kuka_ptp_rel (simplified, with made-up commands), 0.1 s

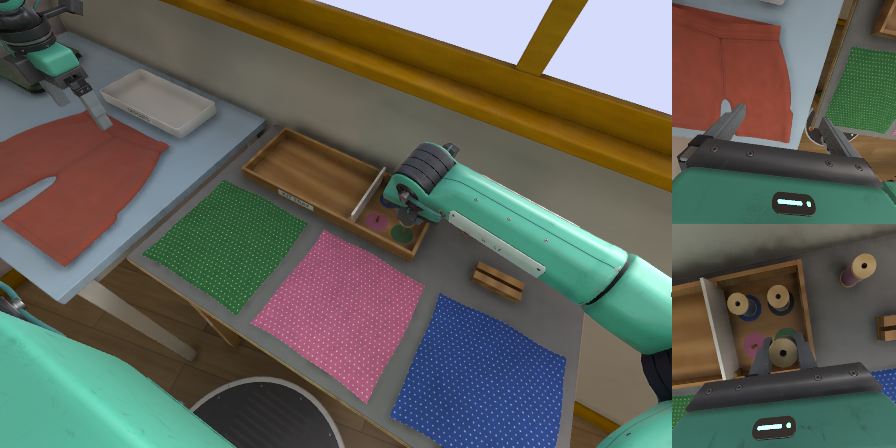R joints 95 25 -97 100 -108 79 -103, 636 -51 77, 36 0 -93, 1 -100 0, 32. L joints -13 87 40 109 96 -116 19, 406 563 218, 0 0 -100, 0 -100 0, 110. Torso joints 520. Base. Camera 203 -83 609, 51 24 -83, 51 -86 6

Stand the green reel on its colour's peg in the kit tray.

R: PTP_REL {A1 -0.02, A2 0.06, A3 -0.06, A4 0.14, A5 -0.07, A6 -0.02, A7 0.10}
R: GRIP(22.0)
L: PTP_REL {A1 0.01, A2 -0.07, A3 0.02, A4 -0.02, A5 -0.05, A6 -0.04, A7 -0.06}
